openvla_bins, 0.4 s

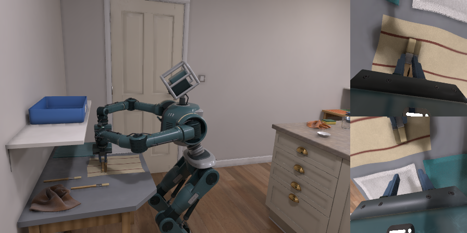R -483 172 1614, -2 99 14, -96 2 -29, 50. L -452 272 1499, -14 81 57, 96 -4 28, 19. Base. Camera 1426, 4 -97 -24

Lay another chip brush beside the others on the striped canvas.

128 128 128 128 128 128 115 128 132 129 128 128 128 32 128 128 128
